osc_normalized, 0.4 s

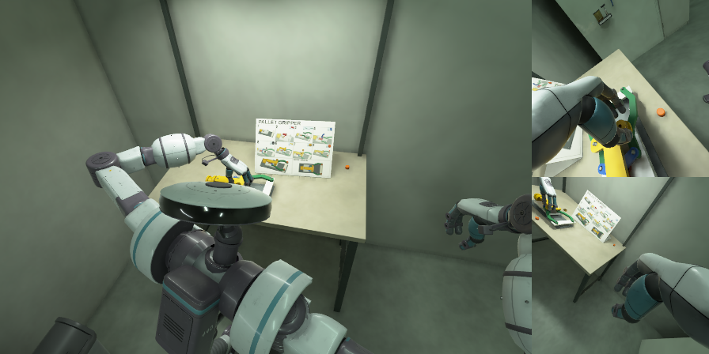R 525 -499 386, 0 0 -100, 81 59 0, 28, tips 22 33 153, 34 82 155, 9 82 154. L 571 375 102, 0 0 -100, -36 93 0, 38, tips 27 -26 154, 34 -85 155, 9 -85 154. Base. Camera -159 -375 1075, 58 46 -67, 58 -81 -6

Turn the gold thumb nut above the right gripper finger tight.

[0.000, 0.000, 0.000, 0.000, 0.000, 0.000, 0.52, 0.000, 0.000, 0.000, 0.000, 0.000, 0.000, 0.000, 0.000, 0.000, 0.117, 0.111, 0.000, 0.000, 0.000, 0.000, 0.50, -0.020, -0.030, -0.006, 0.000, 0.000, 0.000, 0.000, 0.000, 0.000, 0.001, 0.001, -0.002]
